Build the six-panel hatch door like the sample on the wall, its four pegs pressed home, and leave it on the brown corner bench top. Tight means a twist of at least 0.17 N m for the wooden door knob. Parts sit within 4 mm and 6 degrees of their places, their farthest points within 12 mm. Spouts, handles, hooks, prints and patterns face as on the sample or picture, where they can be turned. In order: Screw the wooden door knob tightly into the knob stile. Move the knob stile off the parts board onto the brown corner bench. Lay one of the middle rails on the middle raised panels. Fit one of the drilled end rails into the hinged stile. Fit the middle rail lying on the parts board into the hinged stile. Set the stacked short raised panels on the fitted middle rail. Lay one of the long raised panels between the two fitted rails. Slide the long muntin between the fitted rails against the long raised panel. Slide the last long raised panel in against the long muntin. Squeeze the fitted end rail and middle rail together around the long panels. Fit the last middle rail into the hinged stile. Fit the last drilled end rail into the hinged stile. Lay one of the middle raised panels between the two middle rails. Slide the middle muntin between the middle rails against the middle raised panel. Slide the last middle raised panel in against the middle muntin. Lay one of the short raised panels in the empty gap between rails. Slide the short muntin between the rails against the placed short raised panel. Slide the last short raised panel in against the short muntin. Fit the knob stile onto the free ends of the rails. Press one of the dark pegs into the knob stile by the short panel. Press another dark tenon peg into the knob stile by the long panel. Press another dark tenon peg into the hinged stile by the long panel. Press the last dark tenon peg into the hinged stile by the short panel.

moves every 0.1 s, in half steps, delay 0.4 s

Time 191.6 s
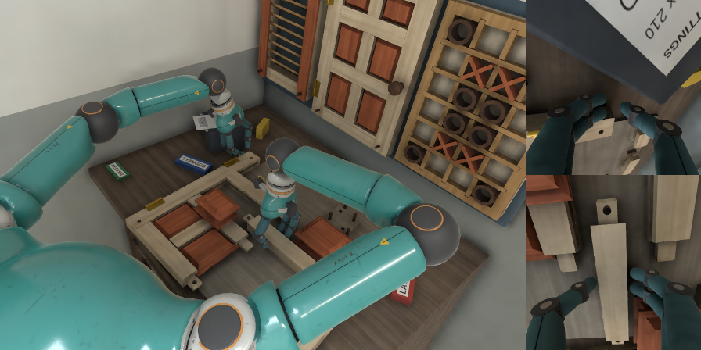C540 R516676403500600500574500568046t500468645i512531647m488531646e566609348 L493674488537593508560470574018t500518646i512483647m488483646e414626437

Rt500499500i500499500
Rt500506498i500495498m500496499
Rt500520493i500485495m500487496
Rt500532486i500477491m500479492
Rt500533484i500474490m500476491
Rt500533485m500475491
Rt500532485i500473490
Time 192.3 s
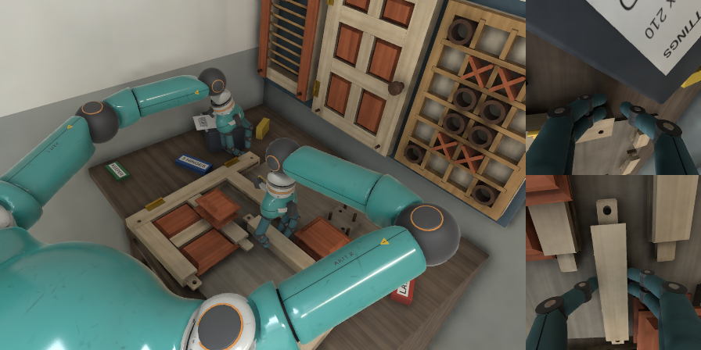C540 R516676403500600500574500568036t500472646i512525647m488526646e566609348 L493674488537593508560470574018t500518646i512483647m488483647e414626437

R500488500 Lm500500499
R500466500
R501438504
R503410510
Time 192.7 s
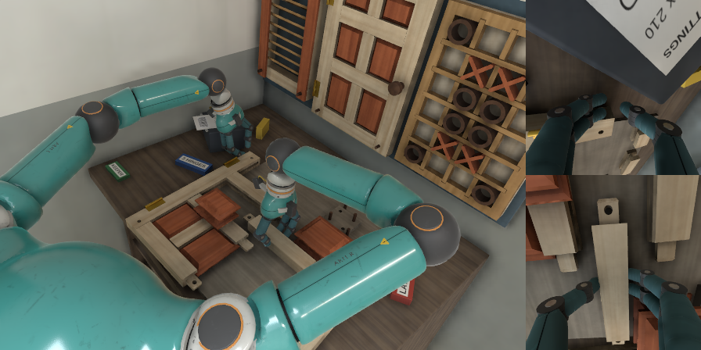C540 R516676403500600500574500568032t500476644i512525646m488525646e566609348 L493674488537593508560470574018t500518646i512483647m488483647e414626437

R504416515499486498500e487470502
R504452519499460498500e489482508
R507482522500442500500e494498512
R508494524498438501500e496506515
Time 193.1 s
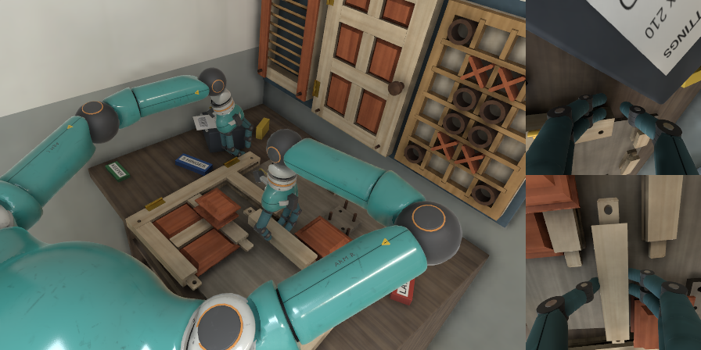C540 R516669404500600500574500567032t500476644i512525646m488525646e565607347 L493674488537593508560470574018t500518646i512483647m488483646e414626437

R509498528500436500500
R508500531500436500500
R508500531500436500500
R511500532500436500500
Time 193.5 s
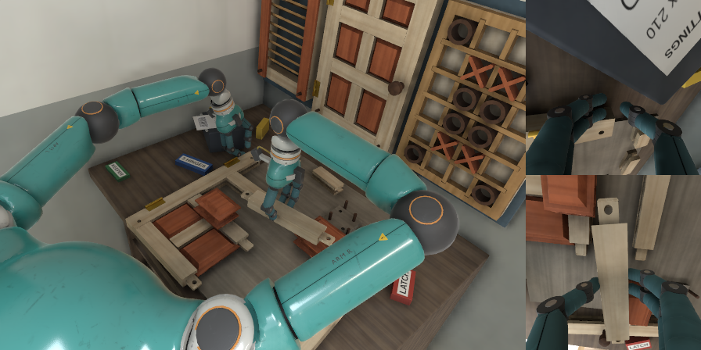C540 R517657408500600500554500584032t500476644i512525646m488525646e563603349 L493675488537593508560470574018t500518646i512483647m488483646e414626437

R511500532500434500500
R508500531500434500500e492504519
R508500531500436500500e490504520
R510498533500436500500e490506520
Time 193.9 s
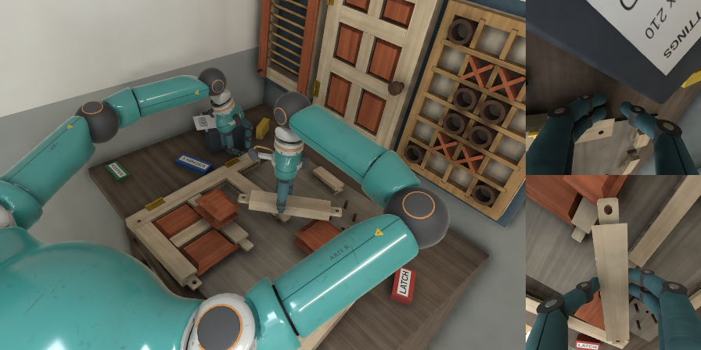C540 R519656414500600500508500600032t500476644i512525646m488525646e562606353 L493674488537593509560470574018t500518646i512483647m488483646e414626437

R510500533500436500500
R508498531502436499500
R510500530500434500500
R511500532500434500500
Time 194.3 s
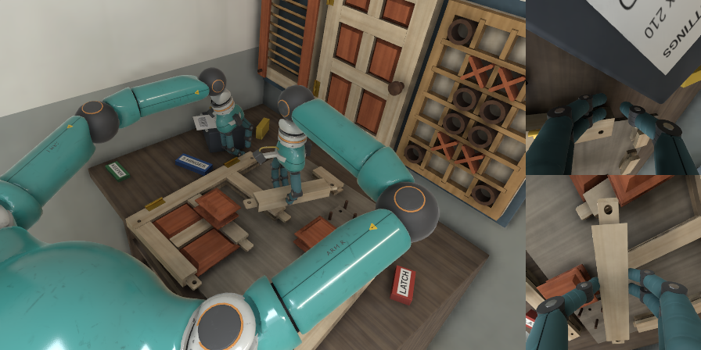C540 R521657421500600500460500592032t500476644i512525646m488525646e560607358 L493674488537593509560469574018t500518646i512483647m488483646e414626437

R510500533500436500500e489506518
R508498531500436500500e486502521
R508498531500436500500e486506521
R511500532500436500500e486508521
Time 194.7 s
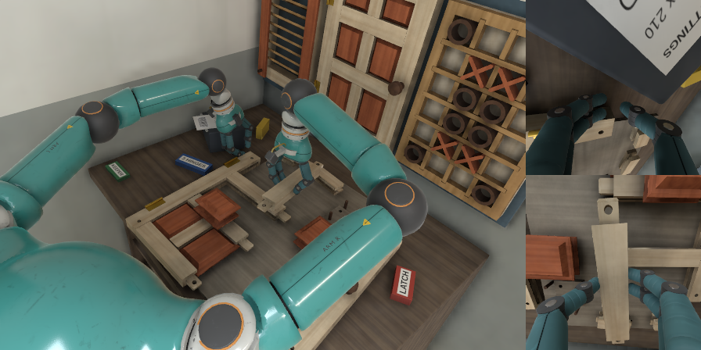C540 R523656428500600500421500561032t500476644i512525646m488525646e558610363 L493674488537593509560469574018t500518646i512483647m488483646e414626437

R510500533500434500500e486508518
R508498531500434500500e484510522
R508500531500436500500e482510523
R509502528500436500500e483506520
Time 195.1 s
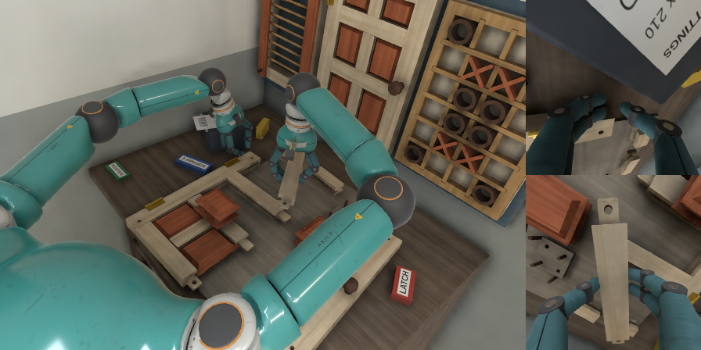C540 R526657435500600500401500517032t500476644i512525646m488525646e555611368 L493675488537593508560470574018t500518646i512483647m488483646e414626437

R508504524503434500500e490504513
R506512518502434499500e493508510
R505536516500450500500
R504570519500476500500
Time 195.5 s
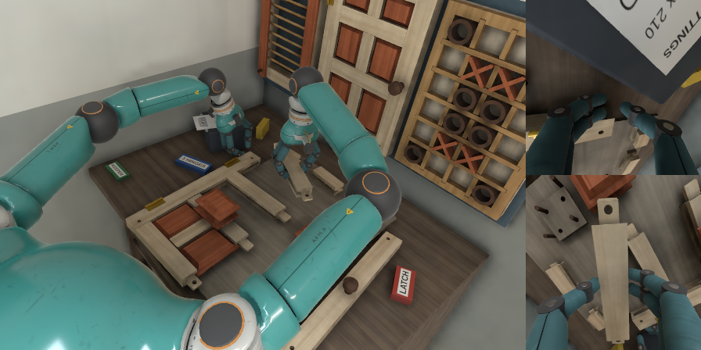C540 R528657442500600500405500468032t500476644i512525646m488525646e551614373 L493674488537593508560470574018t500518646i512483647m488483646e414626437

R505578516
R503564508
R501540502
R500518500
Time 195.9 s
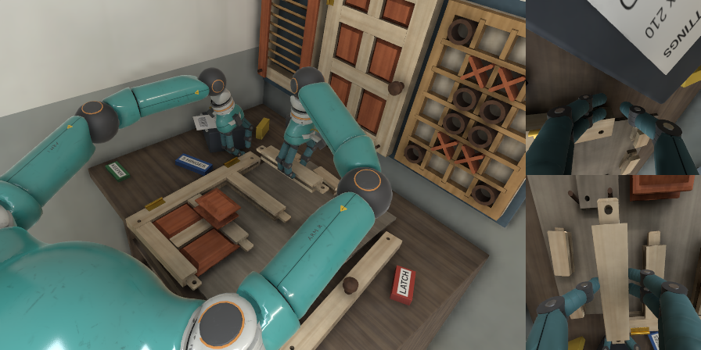C540 R529661447500600500429500430032t500476644i512525646m488525646e549616376 L493674488537593509560469574018t500518646i512483647m488483646e414626437

hold
R500500500
hold
hold
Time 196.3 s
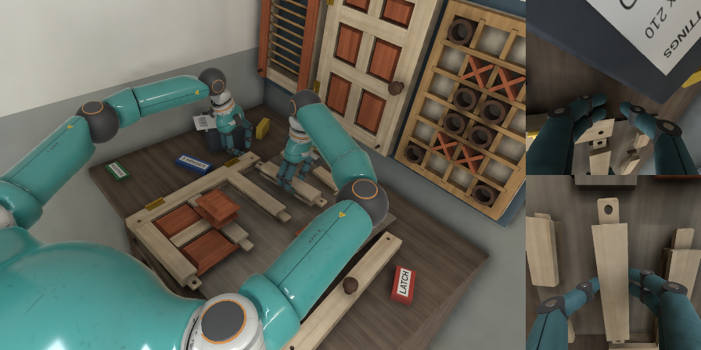C540 R530675449500600500431500428032t500476644i512525646m488525646e551623377 L494674488537593508560470574018t500518646i512483647m488483646e414626437

hold
hold
R497504500498502501500
R494506499498504501500
R494506499500504500500
R497502500
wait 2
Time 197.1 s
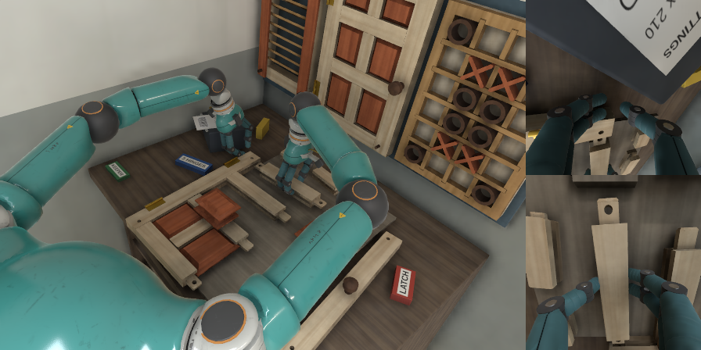C540 R530676449500600500430500428032t500476644i512525646m488525646e551624377 L493674488537593509560470574018t500518646i512483647m488483646e414626437

hold
Rt500531486m500474490
R500502500
hold
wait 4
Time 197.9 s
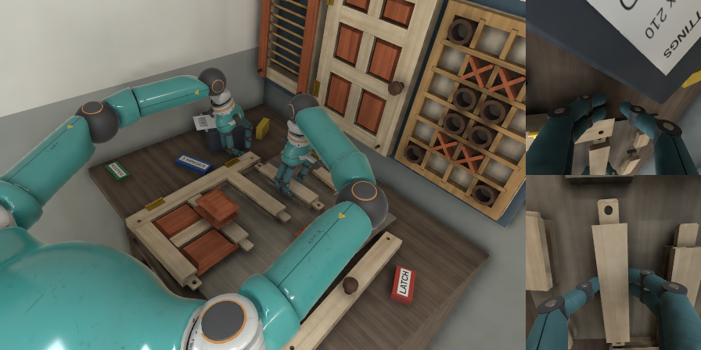C540 R529677449500600500429500430032t500475644i512525646m488525646e551624377 L493674488537593508560470574018t500518646i512483647m488483646e414626437

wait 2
R498502501
R497502502
R495502504
R495500504
R496500505
R495502506
R495502506
R494500505
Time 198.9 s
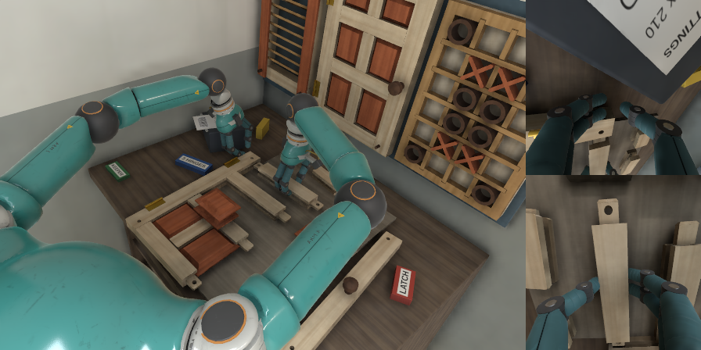C540 R528677450500600500429500429032t500475644i512525646m488525646e550624378 L493674488537593509560469574018t500518646i512483647m488483646e414626437

R494500505
R493502508 Lm500500501
R492502509
R490500510e490494507
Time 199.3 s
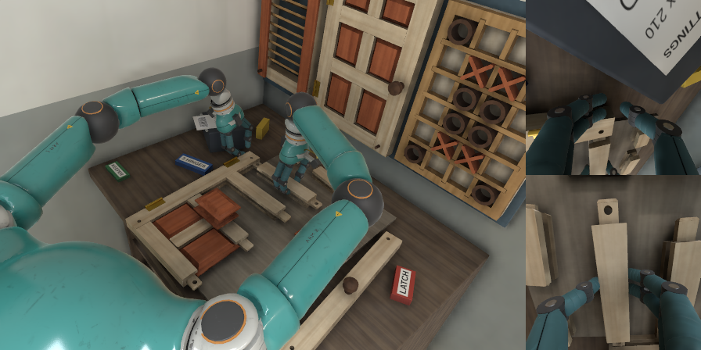C540 R528677451500600500429500430032t500475644i512525646m488525646e549624379 L493674488537593509560469574018t500518646i512483647m488483646e414626437

R488500511e491494504
R486500511e492498503
R500500500500500500500 L500500500500500500500
R500500497 L502500499
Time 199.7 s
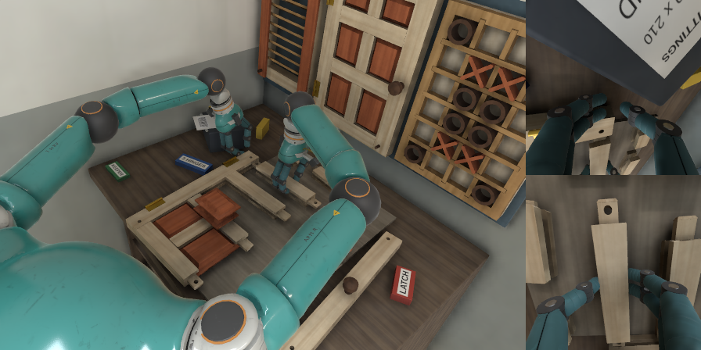C540 R527677451500600500429500430032t500475644i512525646m488525646e548625380 L493674488536593509560469574018t500518646i512483647m488483647e413626437

hold
hold
hold
hold
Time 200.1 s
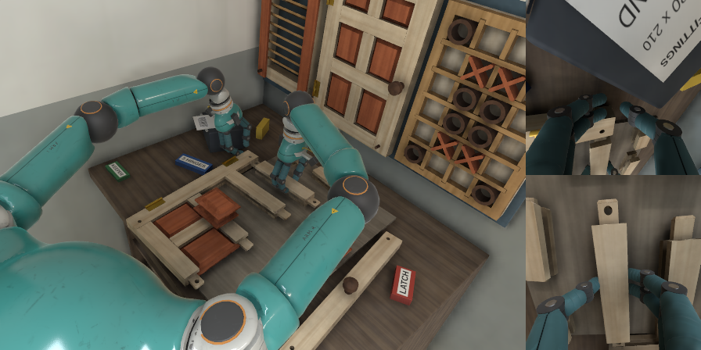C540 R527677452500600499429500430032t500475644i512525646m488525646e547624380 L492674489536593509560469574018t500518646i512483647m488483647e413626437

R500502500501498502500t500525490i500478493m500479493
Rt500510497i500491498m500492498
Rt500499500i500501500m500501500
Rt500498500i500502500m500502500 Lm500500499
Rt500497500i500503500m500503500
Rt500497500i500504500m500504500
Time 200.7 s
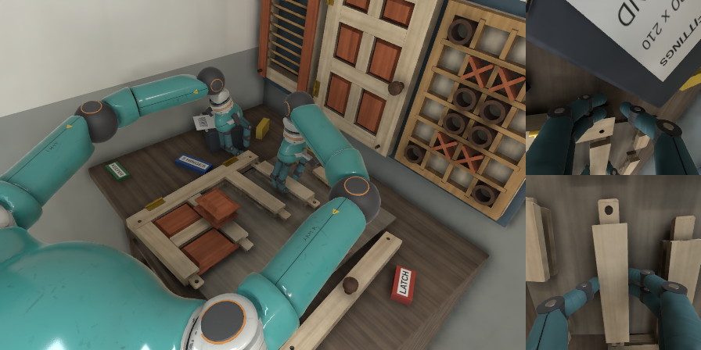C540 R527677452499600500429500429032t500475645i512525646m488525646e548624380 L492674489536593509560469574018t500518646i512483647m488483647e413626437

hold
Rt500498500i500503500m500502500 Lm500499500
R499498498t500498500
R500482497m500501501
R506464491t500498501 Lm500499501
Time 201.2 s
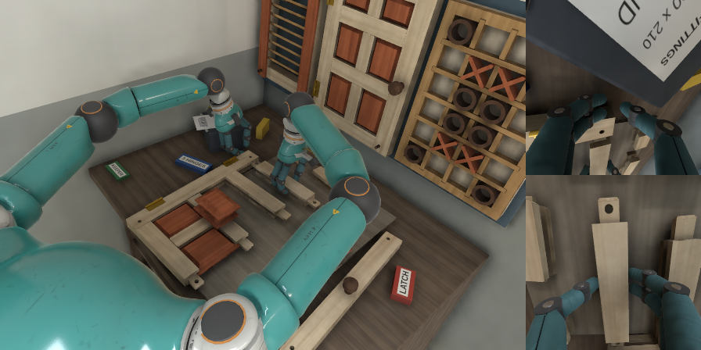C540 R526677452499600500429500429039t500471645i512528647m488528646e548624380 L492674488536593509560470574018t500518646i512483647m488483646e413626437

R520464467495500494500 L500500500
R534474439489498488500 Lm500500501
R542488423486496485500
R546500418485496484500
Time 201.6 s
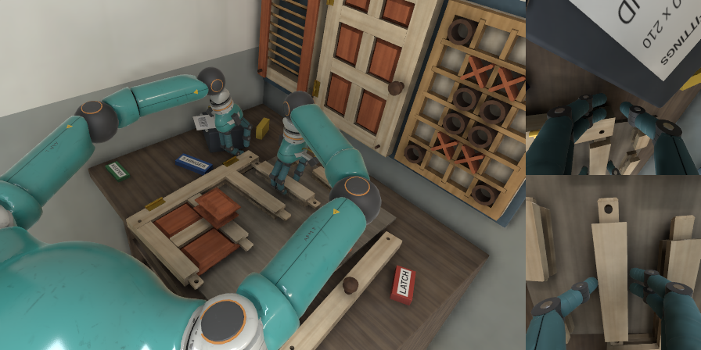C540 R526675451499600500430500429044t500469645i512531647m488530646e548623380 L493674488536593509560470574018t500518646i512483647m488483646e413626437

R542518423485498486500e535494456
R536534435487498490500
R523540460
R510540483
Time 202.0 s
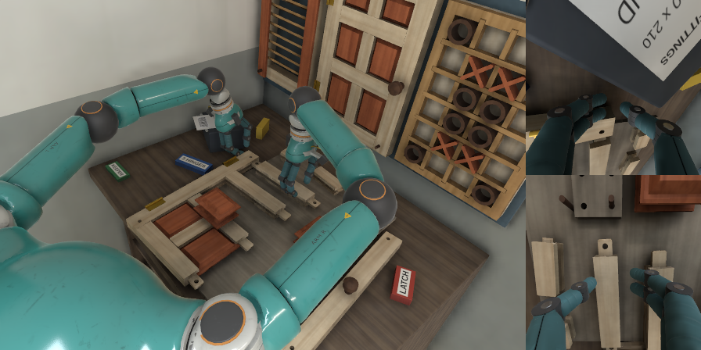C540 R533669440507600494431501428046t500468646i512531647m488531647e554620373 L493674488536593509560469574018t500518646i512483647m488483647e413626437

R502526496499500498500
Lm500501499
hold
hold
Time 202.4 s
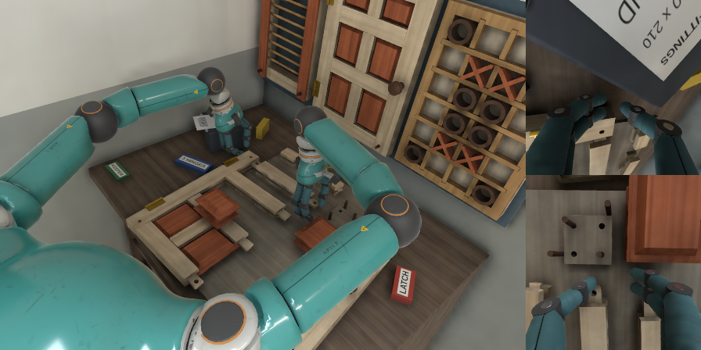C540 R541676426515598486432500427046t500468646i512531647m488531647e561620365 L492674488536593509560469574018t500518646i512483647m488483647e413626437

R498502501m500501500
R495500504 Lm500499500
R491498504
R489498506 L503500498
R490498507501498502500 L504500495499500498500
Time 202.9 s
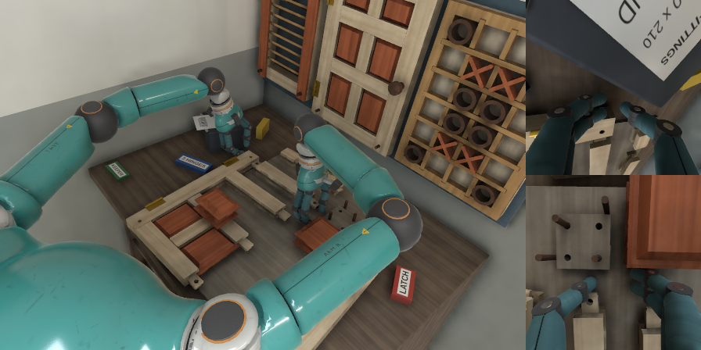C540 R541678425516598486432500427046t500468646i512531647m488531646e561622364 L492674488536593509560469574018t500518646i512483647m488484646e413626437

R492498509 L507500492
R490500510502496503500 L510498490499502498500
R486500511502494503500 L515498486m500499501
R484498512502494503500 L520498483496502498500
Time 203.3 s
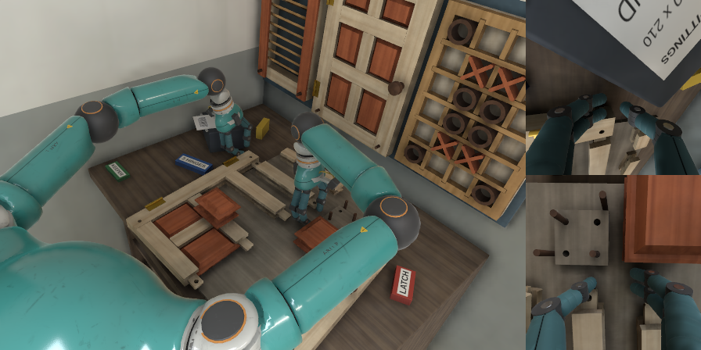C540 R540678426516598486432500427046t500468646i512531647m488531646e561622365 L493674488536593509560469574018t500518646i512483647m488483646e413626437

R482498516 L521498482
R482498519504494502500t500499499 L521498482
R482498519
R483498520502494503500 Lm500497502
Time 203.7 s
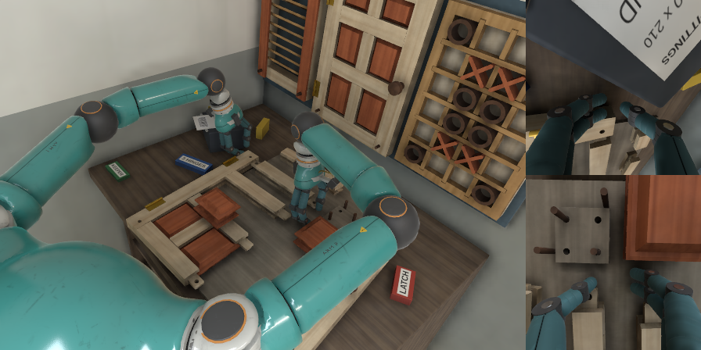C540 R539678426515598486432500426046t500468646i512531647m488531646e560622366 L492674488536593509560470574018t500518646i512483647m488484646e413626437

R483498520
R482498519t500499500 Lm500496502
R480498517
R480498517
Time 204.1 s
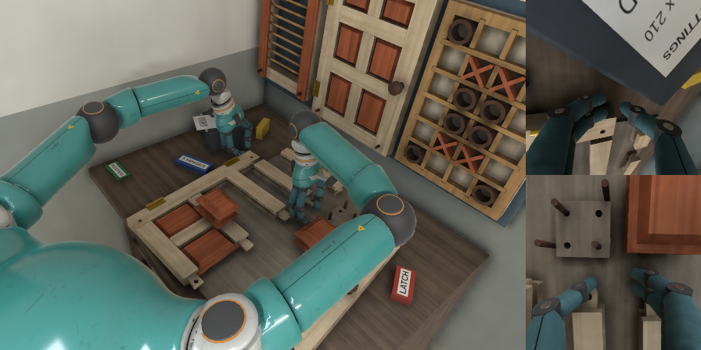C540 R538678428515598487432500426046t500468645i512531647m488531646e559622367 L493674488536593508560470574017t500518646i512483647m488485646e414626437

R479498516 Lm500495502
R479498516
R479498516 Lm500494502
R479498516 L518498481496502495500m500494501
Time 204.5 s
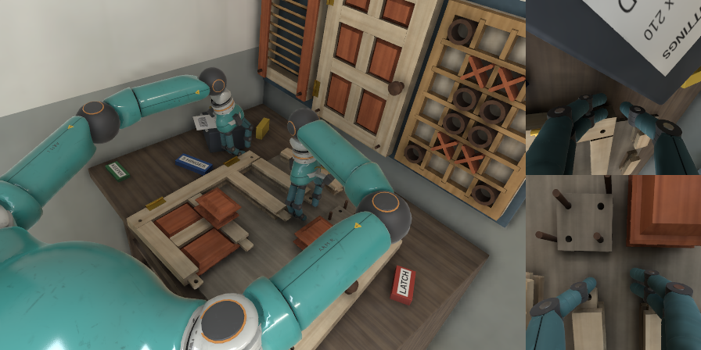C540 R537678430515598487432500427047t500467645i512531647m488531646e558622369 L493674488536593508560470574017t500518646i512483647m488485646e414626437

R479498516502490503500 L522498479
R479498516 L525498476m500493501
R476498515504490505500t500500501 L526498475
R475498516 L530498473
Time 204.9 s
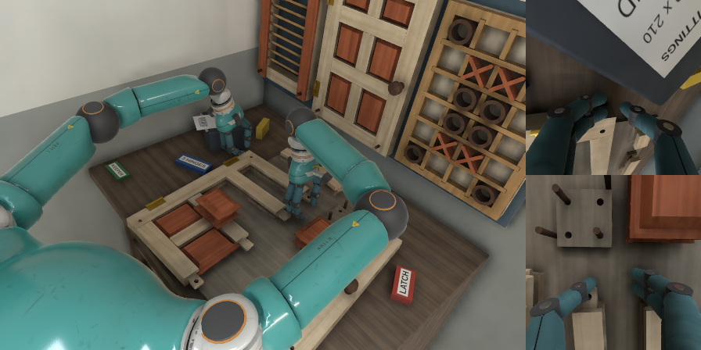C540 R536678431515598486432500427047t500467645i512531647m488531646e557623370 L493674488536593509560470574017t500518646i512483647m488485647e414626437

L531498472494504495500
R474498519504488505500t500501500 L533498470m500493503
R473498520 L533498468
R470498520505486506500 L535496466
R500500500500500500500 L501500502500500500500
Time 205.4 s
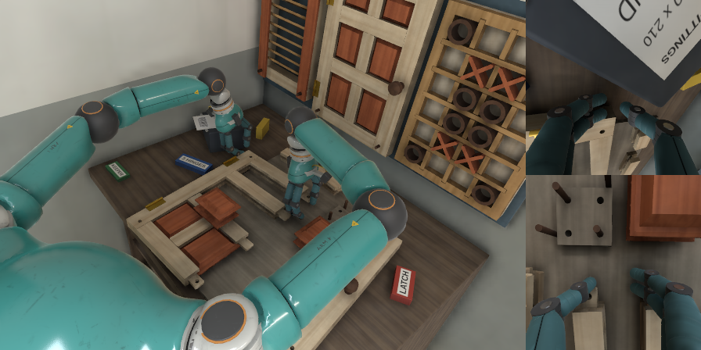C540 R536678431515598486432500427047t500467646i512531647m488531646e557623371 L493674488536593509560470574018t500518646i512483647m488484646e414626437

Lm500492503
Rt500500499
Lm500497501
Rt500499499 Lm500498500
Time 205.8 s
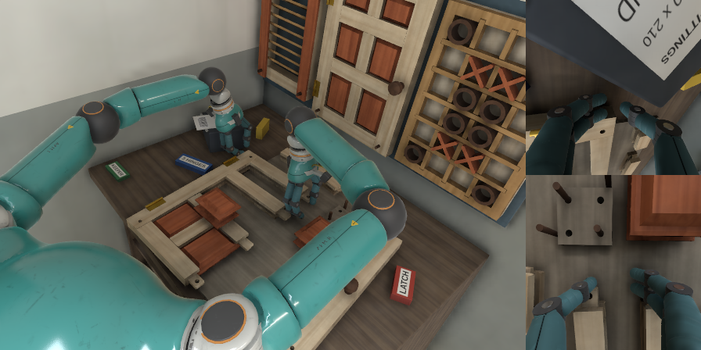C540 R536678432515598487432500427046t500468646i512531647m488531646e557623371 L493674488535593509560470574017t500518646i512483647m488484646e414626437

Lm500499500
R500500500t500492500i500507500m500507500 L499502498
R503498498t500482500i500516500m500515500 L497500502m500500499
R506490495t500470499i500523500m500526500 L494494502m500501500
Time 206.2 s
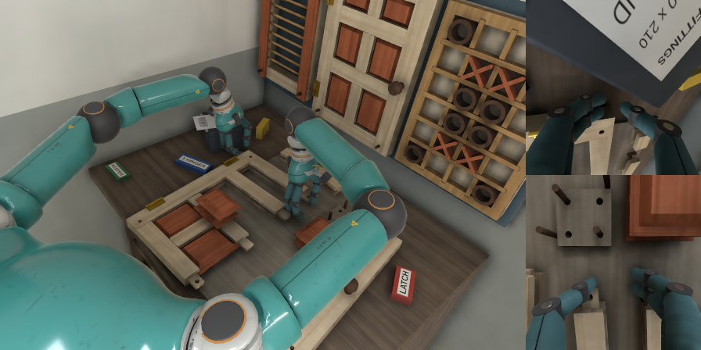C540 R536678431515598486431500428046t500468645i512531647m488531646e557623371 L493674489535593509560470574020t500518646i512483647m488479648e414626437

R505472494t500469498i500520500m500529499 L492478499
R504456485t500486499m500525497 L483468488498500501500m500503500
R506442465502500503500t500499501m500518497 L465474464494502505500m500503499
R514444442508502507500t500506501m500503499 L446484445487502510500
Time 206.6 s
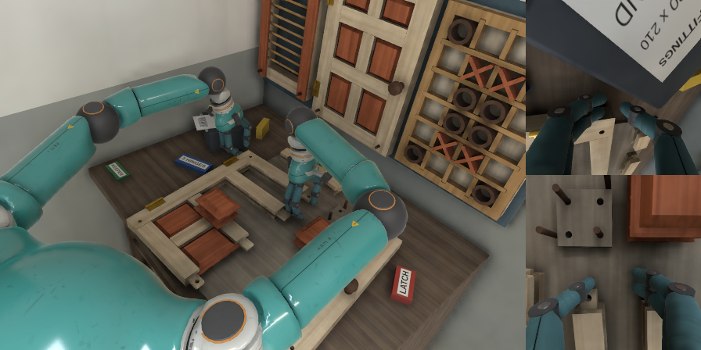C540 R536678431515598486431500427057t500462645i512536647m488536646e557623370 L492674489535593509560470574020t500518646i512483647m488480648e414626437

R520464420511504512500t500505501m500493501 L439492436484504512500
R523484410514506515500i500501500m500490502e555488386 L438496434484504515500
R521496412514506515500 L437498432484504515500
R517500422510504513500m500496501 L438498434485504514500
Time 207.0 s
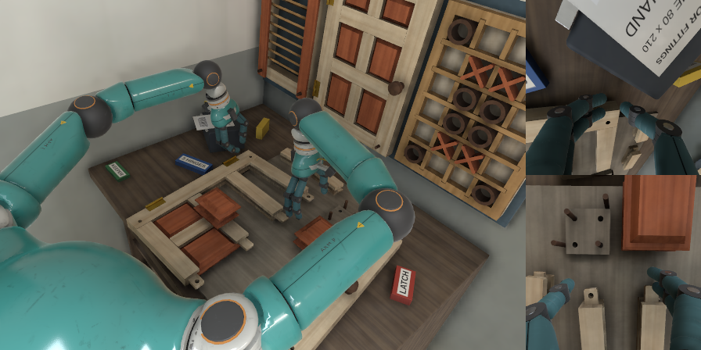C540 R538669427514598487432500427106t500437644i512555647m488565645e559619366 L488669485534594506561473574019t500518646i512483647m488482647e408623438

R512500443506502508500 L442500439486504511500
R509500466504502505500 L450502450487504510500
L465502464490502507500
L480500477494502505500
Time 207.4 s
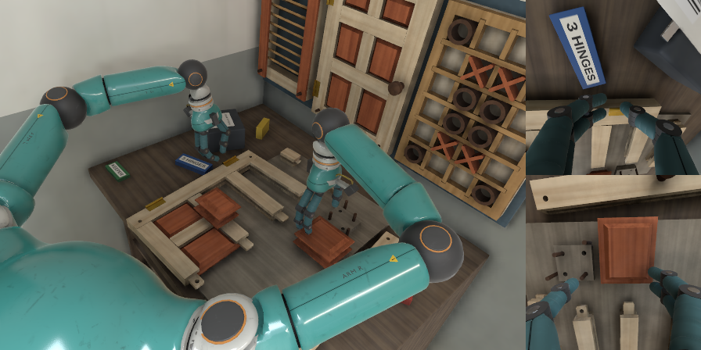C540 R542664409504600497429501430098t500442645i512556647m488559646e570616343 L474668470525597495565487575018t500518646i512483647m488483647e394620440

L490500490
hold
hold
hold
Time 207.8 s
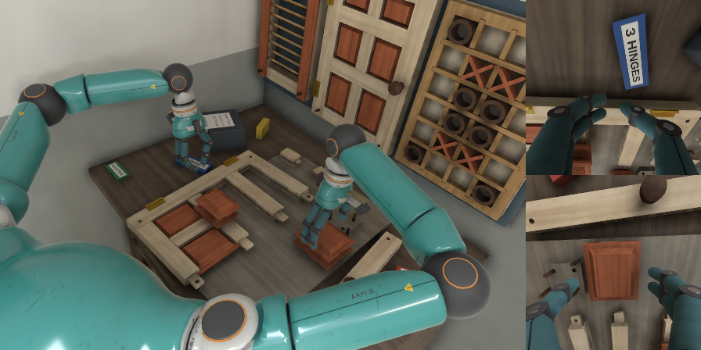C540 R544664401500600501428501431097t500442645i512556647m488557647e573616332 L464668459518597486567498574018t500518646i512483647m488483647e384619440

hold
R492500513500502500500t500499500i500501500 L502516503
R483500530500504500500 L505532504500498500500
R472500549500508500500 L505534504
R464502562500512500500 L504524502
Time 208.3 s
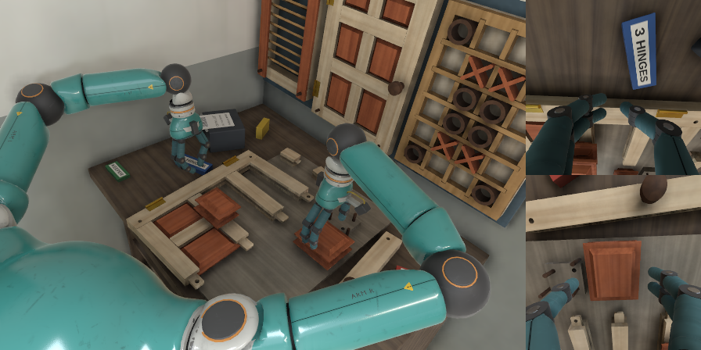C540 R544664401500600501428501431097t500442645i512556647m488557647e573616332 L462668457517597485568500573018t500518646i512483647m488483647e383619440

R459510568500516500500 L506514498
R459520568500516500500e472506573 L506508495
R470540553502510499500e478508554
R480556533
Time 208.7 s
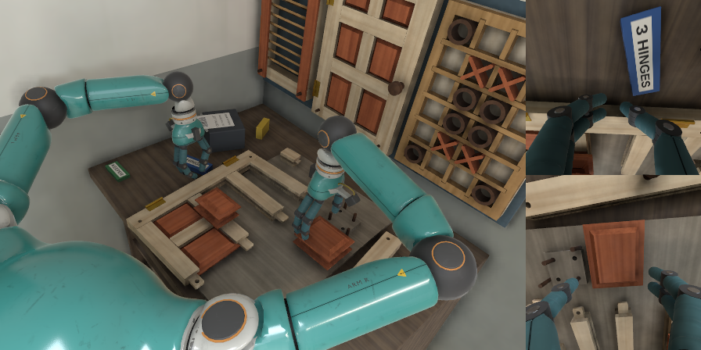C540 R539664409500600500425500434098t500442646i512557647m488557647e572617339 L463674458517597485567500574018t500518646i512483647m488483647e384621441

R491552514
R498538504
R504520502
R506506505
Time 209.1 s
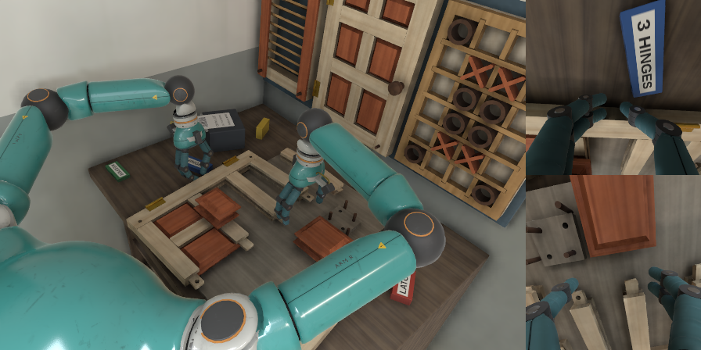C540 R531671422500600500419500441098t500441646i512557647m488557647e566618354 L464676458517597485567500574018t500518646i512483647m488483646e385622441

R508500507
R508500507
R508500507
R508500507
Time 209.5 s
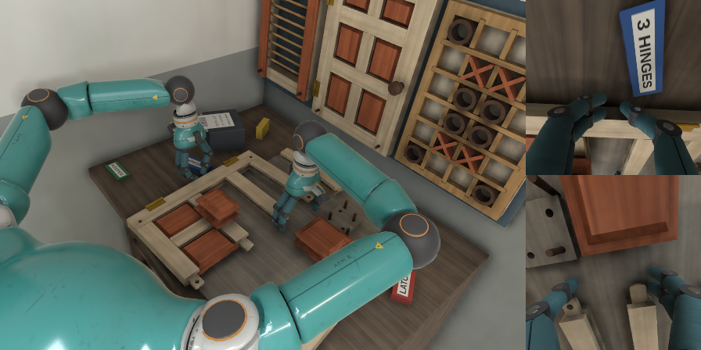C540 R531678423500600501419501441098t500441646i512557647m488557647e566622357 L464676457517597485567500574018t500518646i512483647m488483646e385622441

R504500505m500501500
Lm500499501
R499498498
R496494495m500499500
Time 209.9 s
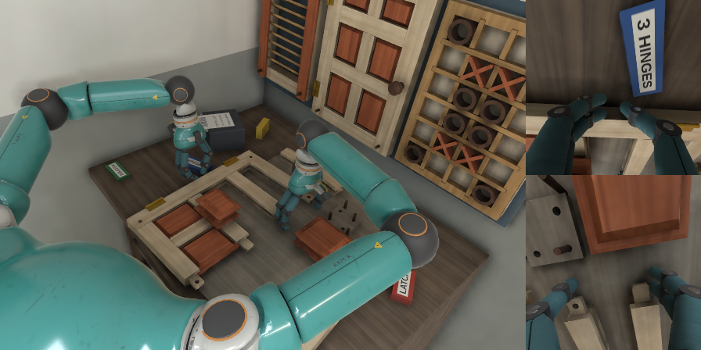C540 R533678425500600501419501441098t500441646i512557647m488557647e566622357 L464676457517597485567500574018t500518646i512483647m488483646e385622441

R498480497
R501464494 Lm500499500
R508448481
R518444464500496500500
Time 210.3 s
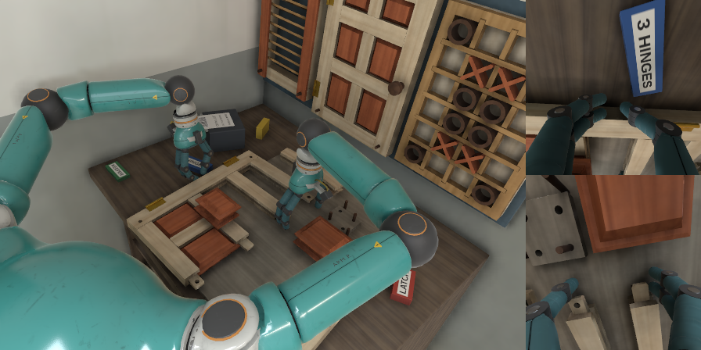C540 R533677425500600501419501441099t500441646i512557647m488558647e566622357 L464675457517597485567500574018t500518646i512483647m488483647e385622441

R528458441498490501500
R535478426498486501500e525482426
R535492426500486500500
R531498434500488500500
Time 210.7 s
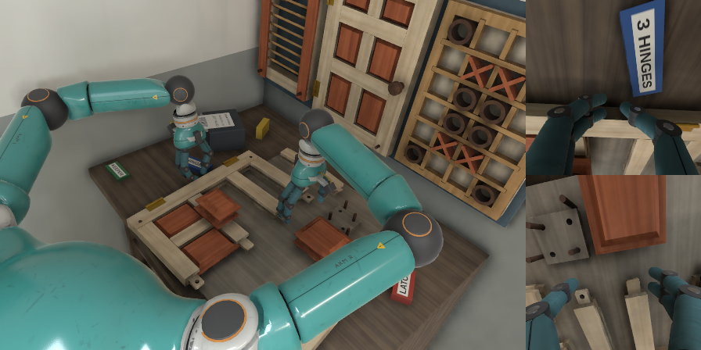C540 R534669422500600501419501441098t500441646i512557647m488557647e566620355 L464675457517597485567500574018t500518646i512483647m488483647e385622441

R524502449498490501500
R516500468498494501500
R506500485
hold
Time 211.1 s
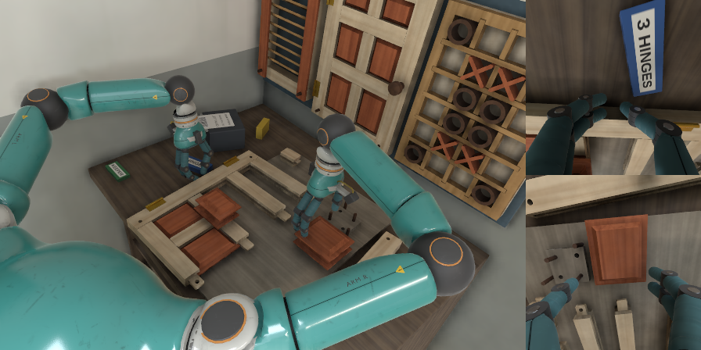C540 R541664407500600501425501433098t500441646i512557647m488557647e571616340 L464675457517597485567500574018t500518646i512483647m488483647e385622441

hold
R500500500
hold
Lm500498500
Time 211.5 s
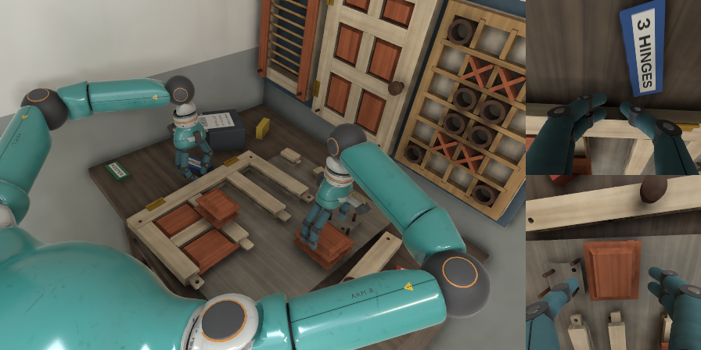C540 R544664401500600501428500431098t500441646i512557647m488557647e573616332 L464675457517597485567500574018t500518646i512483647m488483647e385622441

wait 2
R502516499t500501500
R500532497
R499534498
R500528500
R500516500 Lm500499501
hold
Lm500500501
